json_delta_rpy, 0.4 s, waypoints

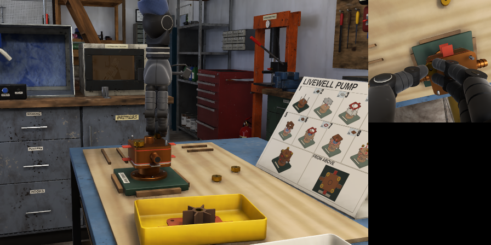R 608 58 139, 0 1 -100, -49 -87 -1, 6, tips 0 -14 174, 15 14 177, -15 15 177. Base. Camera 152 -927 331, 47 87 -16, 88 -47 1

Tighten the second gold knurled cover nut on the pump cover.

{"arm": {"position": {"x": 0.7, "y": -2.0, "z": -4.8}, "rotation": {"roll": -0.2, "pitch": -0.2, "yaw": -45.2}, "grip": 0.01, "thumb": {"thumb_x": 0.0, "thumb_y": 2.6, "thumb_z": 0.3}, "index": {"index_x": 0.0, "index_y": -1.1, "index_z": -1.1}, "middle": {"middle_x": 0.0, "middle_y": -2.9, "middle_z": -0.7}}}
